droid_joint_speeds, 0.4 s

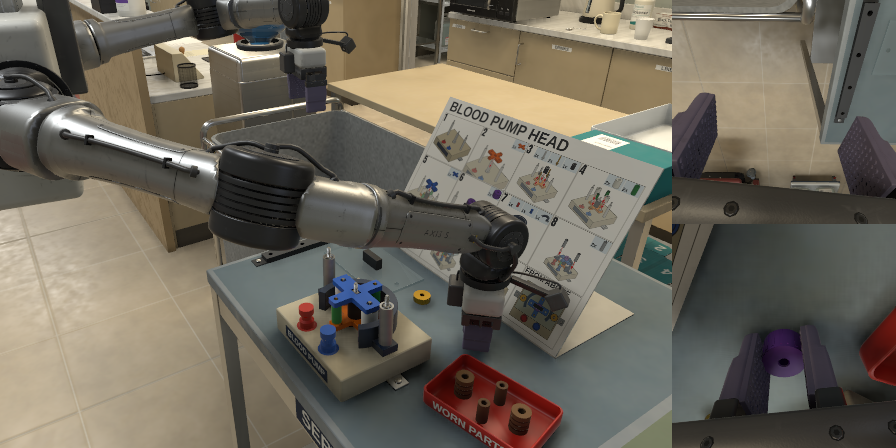R joints 86 53 -110 59 100 -69 -141, 593 -524 18, 0 0 -100, -58 -82 0, 27. L joints 97 14 -84 89 96 -98 75, 520 -8 250, 0 0 -100, 0 -100 0, 94. Torso joints 323. Base. Camera 155 -1045 563, 33 81 -48, 92 -38 -1

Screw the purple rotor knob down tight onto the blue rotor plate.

[0.28, 0.20, -0.07, 0.43, -0.08, -0.14, -0.11, 1.00, 0.00, 0.00, 0.00, 0.01, 0.00, 0.00, 0.00, 0.00, 0.002, 0.000, 0.000, 0.000]
